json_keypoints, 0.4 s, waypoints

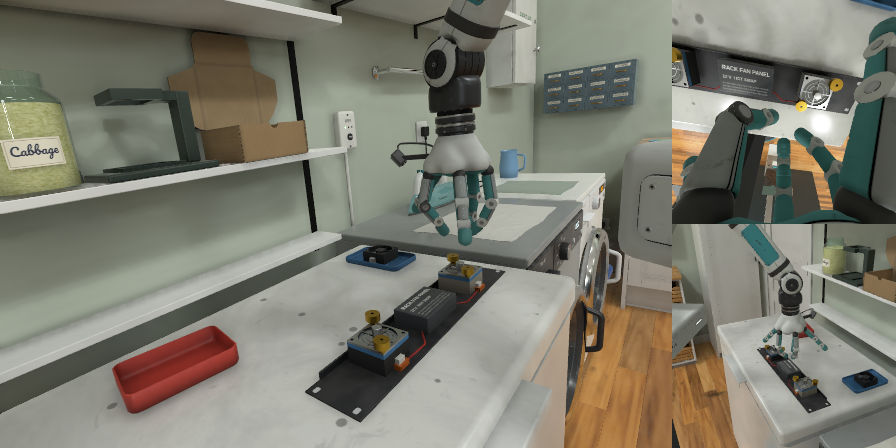R 494 120 139, -1 0 -100, -21 -98 0, 29, tips 0 -24 146, 113 -37 129, 13 17 147, -13 17 147, -113 -37 129. Base. Camera -27 470 313, 94 -25 -24, -29 -95 -11
{"arm": {"points": [494.4, 120.1, 258.8, 498.8, 143.9, 138.8, 488.8, 96.4, 138.8], "thumb": [0.0, -23.8, 146.2], "index": [112.6, -36.8, 129.2], "middle": [12.9, 17.2, 146.8], "ring": [-13.0, 17.2, 146.8], "little": [-112.6, -36.8, 129.2]}, "base": [0.0, 0.0, 0.000]}

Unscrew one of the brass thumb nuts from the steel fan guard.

{"arm": {"points": [502.8, 105.3, 248.2, 518.9, 121.7, 128.1, 486.2, 88.4, 128.2], "thumb": [0.0, -21.8, 146.9], "index": [113.4, -36.6, 129.4], "middle": [12.6, 17.8, 146.6], "ring": [-12.7, 17.8, 146.7], "little": [-113.4, -36.7, 129.4]}}
